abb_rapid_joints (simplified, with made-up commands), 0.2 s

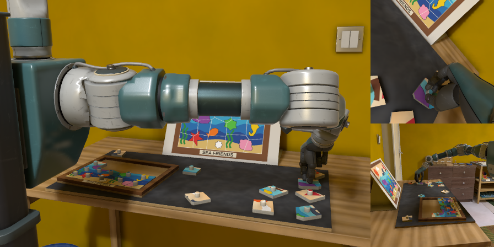R joints 99 83 -116 78 113 -40 -32, 520 -518 35, -1 -1 -100, 97 26 -1, 6, tips 15 36 124, 24 56 126, 6 58 125, -10 41 63, -21 39 57. Torso joints 604. Base. Camera -539 -505 432, 92 31 -23, 31 -95 -2
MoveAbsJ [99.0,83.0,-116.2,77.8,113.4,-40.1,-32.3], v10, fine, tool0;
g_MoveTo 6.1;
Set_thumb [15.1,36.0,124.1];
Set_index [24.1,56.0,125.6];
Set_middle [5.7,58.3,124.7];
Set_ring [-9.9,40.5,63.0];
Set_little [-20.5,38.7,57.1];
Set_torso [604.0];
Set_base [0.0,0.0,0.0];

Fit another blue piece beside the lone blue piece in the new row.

MoveAbsJ [100.1,83.6,-115.6,79.1,111.4,-41.5,-30.3], v50, fine, tool0;
g_MoveTo 0.0;
Set_thumb [16.2,43.5,122.0];
Set_index [23.2,51.6,124.0];
Set_middle [5.6,56.0,123.7];
Set_ring [-9.9,40.6,60.6];
Set_little [-20.3,38.7,54.5];
Set_base [-0.1,0.1,0.0];
